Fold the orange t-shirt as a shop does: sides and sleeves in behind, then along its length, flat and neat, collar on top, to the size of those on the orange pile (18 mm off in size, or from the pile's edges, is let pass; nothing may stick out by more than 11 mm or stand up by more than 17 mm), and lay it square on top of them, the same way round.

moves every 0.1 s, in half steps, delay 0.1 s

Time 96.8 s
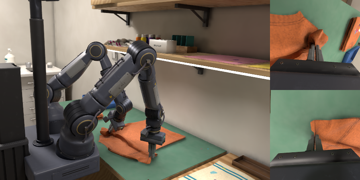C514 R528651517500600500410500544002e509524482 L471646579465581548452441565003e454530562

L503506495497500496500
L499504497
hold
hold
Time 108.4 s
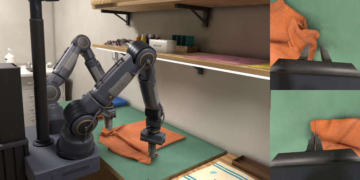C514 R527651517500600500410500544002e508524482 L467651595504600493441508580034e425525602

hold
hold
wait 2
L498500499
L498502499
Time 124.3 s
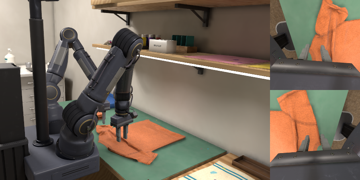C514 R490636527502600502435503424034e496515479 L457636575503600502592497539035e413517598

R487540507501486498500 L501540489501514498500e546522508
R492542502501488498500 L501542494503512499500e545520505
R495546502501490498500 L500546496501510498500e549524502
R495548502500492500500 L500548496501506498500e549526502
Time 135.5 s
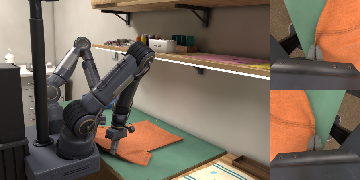C514 R480651522486598490443483420003e508526492 L447651566486599490594516531003e427529606

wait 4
R498500499500500500504 L498500499500500500504
hold
R498500499500500500508 L498498499500500500508
hold
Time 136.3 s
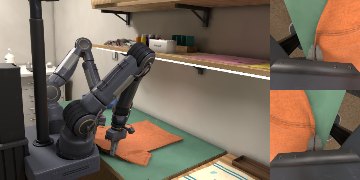C514 R480652521486598490443483420003e509527493 L447652566486598490594517531003e427529606

R501498498
hold
R500498500500500500512 L499500497500500500511
L499498497
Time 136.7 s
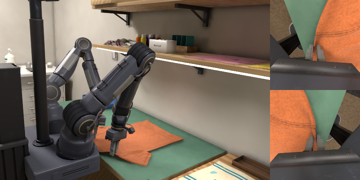C514 R480651521486598490443483420017e509527492 L447652566486598490594517531018e427529606

R498498499500500500506 L498496499500500500507
R498492499501502498500 L500492500501498498500
R500486500502504497504 L500486500504496497503
R502472501503506495500 L499472502505494496500
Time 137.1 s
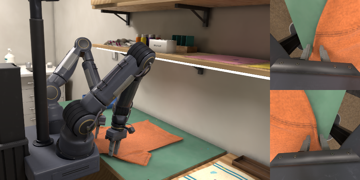C514 R480650521486599490442484420033e508525491 L447651566486599490594516531032e426527605

R504458500504506493503 L500458504506494494504
R504452500504506493500 L502452505506492494500
R506452501504508493500 L503452506505492496500
R512452500501514494500 L505452512505488496500
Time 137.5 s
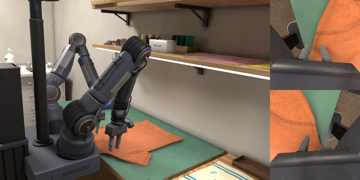C514 R481642522490599493438489422036e501518483 L447642567490599493592511537036e416520602

R514456499500518496500 L504456514505482496500
R520458497502522497500 L504458518502478497500
R525458496503524495500 L504458525502476497500
R531458494503524495500 L503460531504476497500
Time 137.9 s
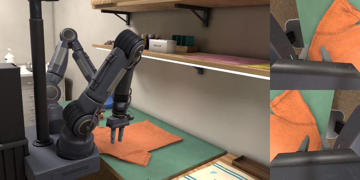C514 R485632521493600496427492432036e494513473 L449632571494600495587508549036e405515598

R535460495502522497500 L504460534504478497500
R541460493502522497500 L506460542504478497500
R546460491500524496500 L506460547505476496500
R549462491501524494500 L505460549505476496500
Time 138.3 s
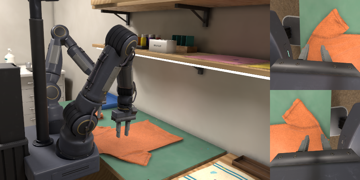C514 R492625521496600498418495443036e490511467 L450625578497600496579505562036e397512595

R552464490501522494500 L504462550504478497500
R547466490502518497500 L505468549504482497500
R542472491502516497500 L503472543504484497500
R531480494501512498500 L503480531503488499500
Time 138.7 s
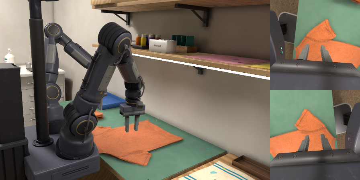C514 R504616518499600500409499459036e484509460 L451617590500600499567501575036e389510591

R521486496499508497500 L502486522503492499500
R511492497
L499496502
L498498499500500500500
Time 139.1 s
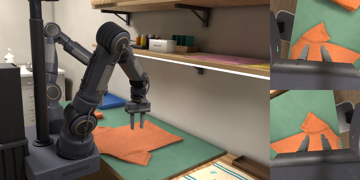C514 R508614518500600500407500463036e484509460 L452614594500600500563500578036e388510591

hold
hold
R498500499500502500500 L501500498500498500500
L504500500
R503502499500504500500 L512502502499494497500
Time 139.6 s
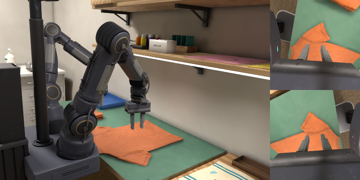C514 R508614518500600499407500464036e484509460 L452614594500600500562500578036e388510591

R504506497500506500500 L520504505497490496500
R507508495502508501500 L529506505498488495500
R507510495502508501500 L537506504498486495500
R509510496500510500500 L544506504499482493500
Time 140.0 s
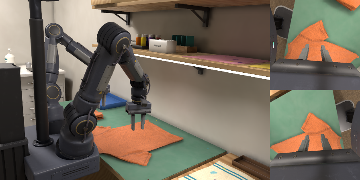C514 R510616517500600500405500468036e485509460 L457615595503600499556499583036e393511594

R510512494500512500500 L549508507498478492500
R512512495500512500500 L554510505498478492500
R512514495500514500500 L558510503496476491500
R512514495500516500500 L562512500497474489500
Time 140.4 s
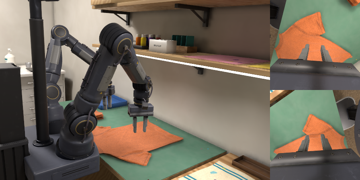C514 R512618517499600500403499477036e487510462 L469617596509600498542498591036e401514598

R512514495500514500500 L563512498497474489500
R510514494500514500500 L564512497499474490500
R509516496500516500500 L564512497499476490500
R508516498502516501500 L564510492497476489500
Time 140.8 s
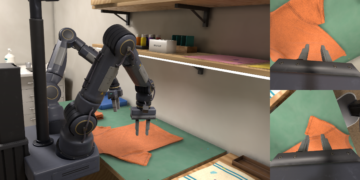C514 R515622516499600500401499488036e490511463 L483620596516599498524498597036e411517600

R508514498502514501500 L562512491496474491500
R508514498500514500500 L565512491496474491500
R507514499500514500500 L563512490497476489500
R504514500499514502500 L565512486499476490500
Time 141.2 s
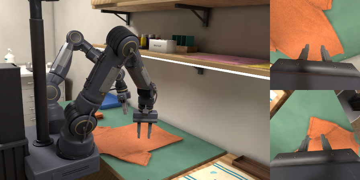C514 R517625515499600500400499499036e492513465 L497623595523597499505500600036e421521599

R505514498499514502500 L567512483501476494500
R504514500500512500500 L572512478502478497500
R504514500502510501500 L576512471502480497500e568526472
R504514500502510501500 L581512465505482496500e571530467
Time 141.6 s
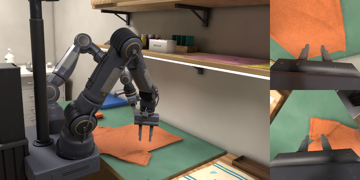C514 R518628516498600500400498507036e494514466 L510626591526596503490500599036e431523595

R506512501500510500500 L582512464505480496500
R503512502500510500500 L583512459502480497500
R503512502500510500500 L581512458502480497500
R503512502500510500500 L581512458504480497500
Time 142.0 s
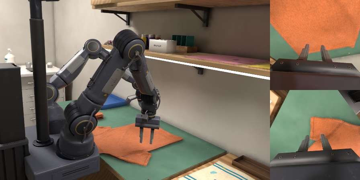C514 R520632516497600501401497516036e497515469 L530629582527596510473498596036e450532584

R502514501500510500500 L579512457505480496500
R502516501501510503500 L574514461503480495500
R502516501501510503500 L565516465502482497500
R502516501500510500500 L557518472502482497500
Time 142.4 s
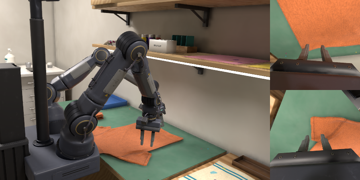C514 R521635516496600501403495523036e500517471 L547632574527595516459496591036e463544572

R500516500500510500500 L549518477503480495500
R497518501500508500500 L538518482502482497500
R498520499500506500500 L527522488501488498500
R497524501500504500500 L523526492501492498500
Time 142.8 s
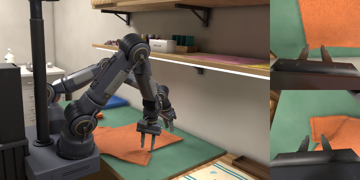C514 R522639516496600502404495529036e502518472 L557636569526594521448496585036e468552566

R497526501 L521530496501494498500
R497526501500502500500 L518530496501494498500
R500526500 L513530498
R497526501 L508528498500496500500
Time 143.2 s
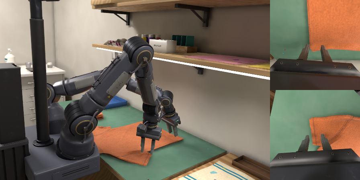C514 R522645516495600502405495532036e506522476 L562644568526594523443495582036e473564561

R497524501 L505526498500496500500
R497520501 L503522499
R499516502 L502518501501498498500
R497510501500502500500 L499514502
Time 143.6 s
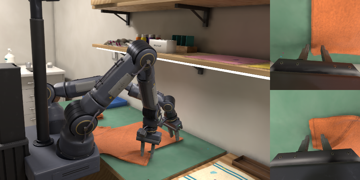C514 R522650516495600502405495532036e508524478 L564649567525594523442495581036e474569560

R498506499 L497506501
L497502501
hold
hold
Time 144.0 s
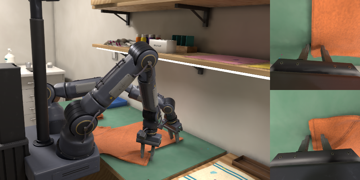C514 R522652516495600502406495532036e510525480 L564651568525594524441495581036e475571560

R497498501
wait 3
R496498503 L496496500
hold
hold
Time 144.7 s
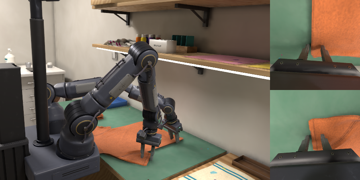C514 R522652516495600502406495532036e510525480 L564651567525594524441495581036e475571560

hold
R497500501 L497500501
R497502501 L496502503
R497502501 L498504503
R497502501 L499506502
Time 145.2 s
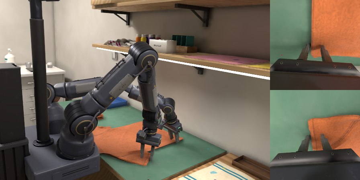C514 R521652517495600502406495533036e510525480 L564651568525594524441495581036e475571560

R497504501 L499506502
R498504499 L499506502
R498504499 L499504502
L499504502
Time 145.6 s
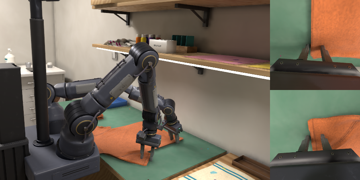C514 R521653516495600502406495533036e510526481 L564653568525594524441495581036e475573560

R497502501 L499506502
hold
hold
R497500501500500500494 L499506502500500500494
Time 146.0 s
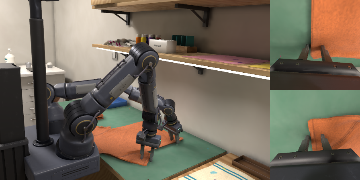C514 R521654516495600502406495533036e511526481 L564653568525594524441495581036e475573560

R497502501
hold
R497504501
hold
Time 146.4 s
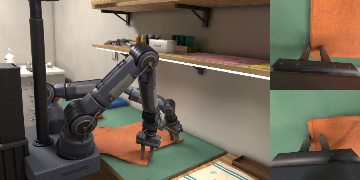C514 R521654517495600502406495533030e511526481 L564653568525594524441495581030e475574560

hold
R498502499501500498494 L497506501498500499494
hold
R500504500 L498506499498500499497
hold
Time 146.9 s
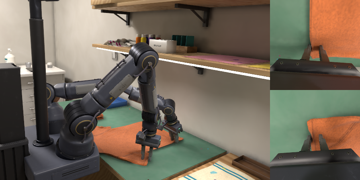C514 R521654517495600502406495532024e511526481 L564653569525594524441495580022e475574560

R500502500498500499494 L499506497500500500496
hold
R501504498500500500494 L499508497498500499493
R501504498501500498500
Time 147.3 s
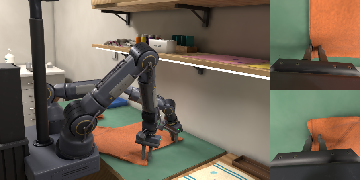C514 R521654517495600502406494532013e511526481 L564653569525594524440495580013e475574560

R501504498499500497497
hold
R503502499498500499497 L497506496499502502496
hold
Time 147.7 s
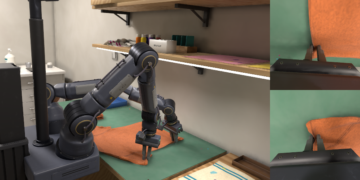C514 R521654517495600502406495532007e511526481 L564653569525594524441495580008e475574560

R501504498501500498500 L497508496498500499497
hold
R501504498501500498495
hold
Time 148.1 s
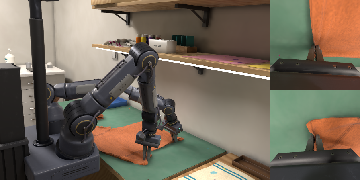C514 R521654517495600502405495532003e511526481 L564653569525594524441495580003e475574560

hold
hold
R501502498
hold
hold
R500504500
hold
hold
R500502500
hold
hold
R500504500
L497506496
hold
R500502500 L497508496
hold
hold
hold
R500504500
hold
hold
hold
R500502500
hold
hold
R500504500
hold
hold
R500502500
hold
hold
R500504500
hold
hold
R500502500
hold
hold
R500504500
hold
hold
R500502500
hold
hold
R500504500
hold
hold
R500502500
hold
hold
R500504500
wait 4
R500502500
hold
hold
R500500500
R500498500498502499500 L497506498
R500492500 L497500498
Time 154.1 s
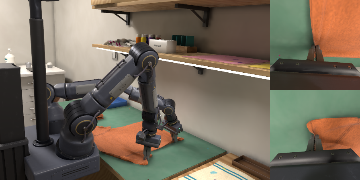C514 R521654517495600502405495532003e510526481 L564653569525594524441495580003e475574560

R497484501497502496500 L495496497497500498500
R497476501498504495500 L495490497495500497500
R495472502498506495500 L494482499495502497500
R495468502497506496500 L493480501495502497500
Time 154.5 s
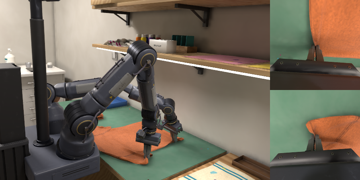C514 R521650517498600501406498535003e507522481 L564652568526594522441498580003e474570561

R495466504497506496500 L494478503494500494500
R493462508500510496500 L494476506491500492500
R490458510502516497500 L492474509489500491500
R485456515503516499500 L489476512487500490500
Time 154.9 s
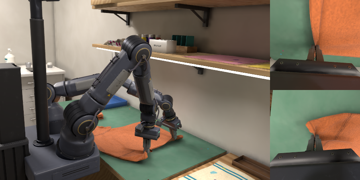C514 R521644518500600500408500539003e502519479 L564648569529594517441503581003e473565565

R483456518503516499500 L488476514487500490500
R481462521504518497500 L487480515487500490500
R479464525502518497500 L487482515485500489500
R475464527500518496500 L482484520484500488500
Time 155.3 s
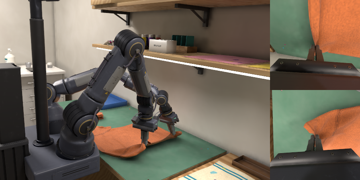C514 R518635521502600502414500551003e496514476 L562643572536593509442515580003e469556572

R472466533501520494500 L480486523482500487500
R471470536502522492500 L479488525482500487500
R469476540502522492500 L477490528483500486500
R466484540500520491500 L478496527483500486500
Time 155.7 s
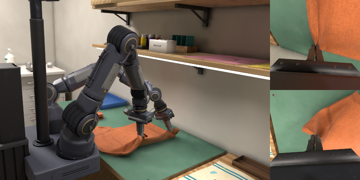C514 R513628528507600503422504563003e490511478 L558641576544590497444530577003e463551583

R467490539499518493500 L478502527482500487500
R469494540499518493500 L478508527482500487500
R469496540501518494500 L479510525482500487500
R467498539499518493500 L480512523484500488500
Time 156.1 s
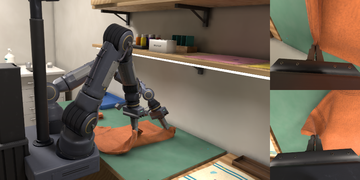C514 R505625538513599501434508574003e485509486 L553641583553583485448547571003e454552600

R469498535499516493500 L483514522484500488500
R472502533499514493500 L485516519487500490500
R476506530501514494500 L486518517491500492500
R478508527500514496500 L486518513492500493500
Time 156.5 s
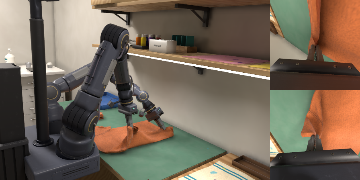C514 R499626546518598498443512582003e481510495 L550645588559577476452558566003e448559611

R480510523500512496500 L490518510492500493500
R484512516499510497500 L492516507494500494500
R487510511499508497500 L494514506495500497500
R492506507499506497500 L496510503497500498500
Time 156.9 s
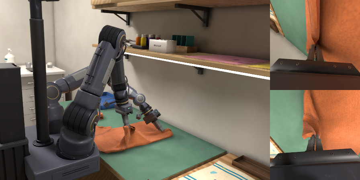C514 R496628550521598496451514586003e479511502 L548649590563573472454563562003e445564616

R494504506 L497506501
R496502503500502500500
hold
hold
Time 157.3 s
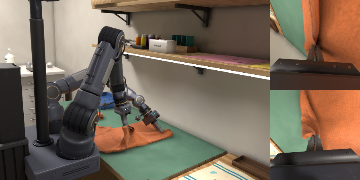C514 R495629552522598496453514587003e478512504 L548650591563572471454564562003e445566617

hold
hold
hold
R500500496 L499500497
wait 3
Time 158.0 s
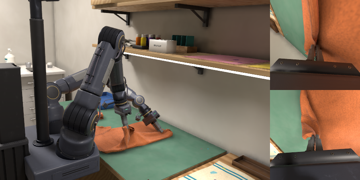C514 R495629551522598496453514587003e478512504 L548650591563572471454564562003e445566617

hold
L498498499
L497498501
L495498504498500499500
L494498506
L493498508499500497500
R499498497 L493496508499500497500
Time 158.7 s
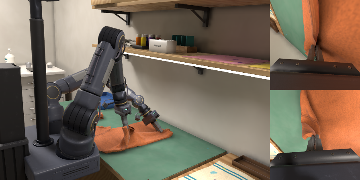C514 R495629551522598496453514587003e478512504 L547650592563572471455565561003e444566618

L491498509497500496500
L491498509497500498504
L493498508498500499500
L496496503499500497509
